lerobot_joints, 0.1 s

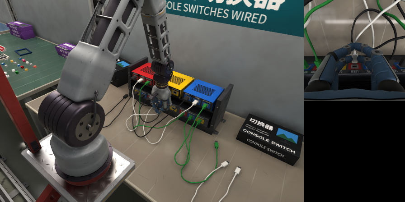R joints -1 37 124 4 17 -93, 718 11 867, 5 2 -100, -1 100 2, 0, tips 18 -3 146, 18 5 145, -18 13 145, -18 -12 145. Torso joints 464. Base. Camera 66 -386 1481, 66 46 -59, 58 -81 2
{"j1.pos": -0.8, "j2.pos": 36.9, "j3.pos": 123.6, "j4.pos": 3.6, "j5.pos": 16.7, "j6.pos": -93.2, "grip.pos": 0, "thumb_x.pos": 18.3, "thumb_y.pos": -3.4, "thumb_z.pos": 146.1, "index_x.pos": 18.4, "index_y.pos": 5.0, "index_z.pos": 145.4, "middle_x.pos": -18.4, "middle_y.pos": 13.5, "middle_z.pos": 145.1, "ring_x.pos": -18.4, "ring_y.pos": -12.1, "ring_z.pos": 144.6, "t1.pos": 463.8, "forward.pos": 0.0, "left.pos": 0.0, "turn_left.pos": 0.0}

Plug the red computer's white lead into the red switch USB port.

{"j1.pos": -0.7, "j2.pos": 37.2, "j3.pos": 122.6, "j4.pos": 3.6, "j5.pos": 17.3, "j6.pos": -93.7, "grip.pos": 0, "thumb_x.pos": 18.4, "thumb_y.pos": 35.9, "thumb_z.pos": 113.5, "index_x.pos": 18.4, "index_y.pos": -44.4, "index_z.pos": 97.2, "middle_x.pos": -18.4, "middle_y.pos": -36.0, "middle_z.pos": 102.6, "ring_x.pos": -18.4, "ring_y.pos": 36.6, "ring_z.pos": 103.2, "t1.pos": 463.8, "forward.pos": 0.0, "left.pos": 0.0, "turn_left.pos": 0.0}
